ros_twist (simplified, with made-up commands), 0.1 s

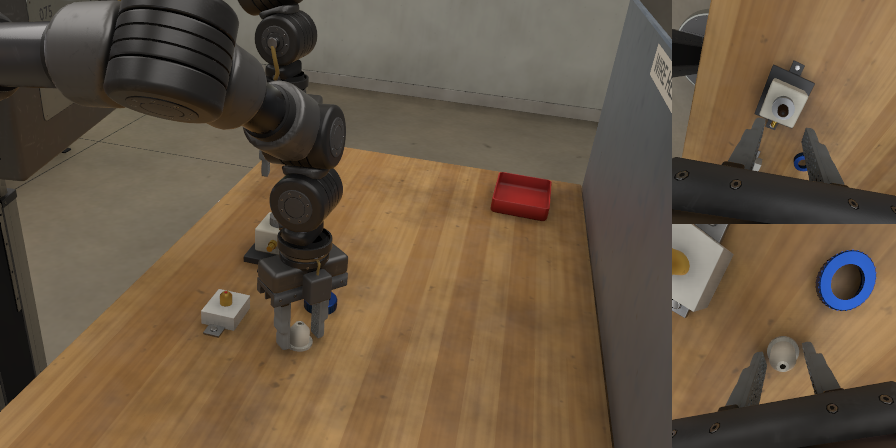R 518 -223 18, 0 0 -100, 78 62 0, 44. L 451 18 152, 0 0 -100, 100 0 0, 45. Base. Camera 603 -946 575, -6 88 -47, 99 10 6

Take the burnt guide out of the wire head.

right_twist: {linear: {x: -0.004, y: 0.002, z: 0.129}, angular: {x: 0.00, y: 0.00, z: 0.00}}
right_gripper: {position: 0.044}
left_twist: {linear: {x: -0.005, y: -0.002, z: -0.110}, angular: {x: 0.00, y: 0.00, z: 0.00}}
left_gripper: {position: 0.033}
cmd_vel: {linear: {x: 0.000, y: 0.000}, angular: {z: 0.00}}
